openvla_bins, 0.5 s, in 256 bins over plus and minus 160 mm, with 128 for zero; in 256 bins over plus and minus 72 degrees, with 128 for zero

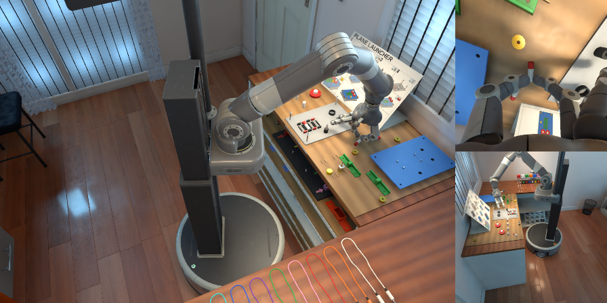R 585 -70 1474, 5 65 75, -66 -54 52, 4, tips 0 -14 169, 30 126 155, 0 13 172, -30 125 157. Base. Camera 1955, -5 -65 -76

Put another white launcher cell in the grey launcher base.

127 130 129 128 127 127 30 128 122 134 128 128 128 128 133 132 128 128 128 128 128 128
